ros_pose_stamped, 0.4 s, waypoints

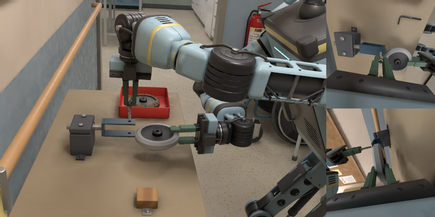R 477 85 70, 99 14 1, 1 -1 -100, 24. L 603 52 160, 1 1 -100, -100 8 -1, 12. Base. Camera 588 984 580, -8 -90 -43, -100 6 6
right_pose: {position: {x: 0.4775, y: 0.0854, z: 0.0703}, orientation: {x: -0.533, y: 0.461, z: -0.468, w: 0.533}}
right_gripper: {position: 0.0237}
left_pose: {position: {x: 0.6031, y: 0.0518, z: 0.1597}, orientation: {x: -0.679, y: 0.734, z: 0.000, w: 0.006}}
left_gripper: {position: 0.0117}
base: {forward: 0.0000, left: 0.0000, turn_left: 0.000}

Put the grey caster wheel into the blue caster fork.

right_pose: {position: {x: 0.5142, y: 0.0670, z: 0.0711}, orientation: {x: -0.531, y: 0.463, z: -0.469, w: 0.533}}
right_gripper: {position: 0.0004}
left_gripper: {position: 0.0000}
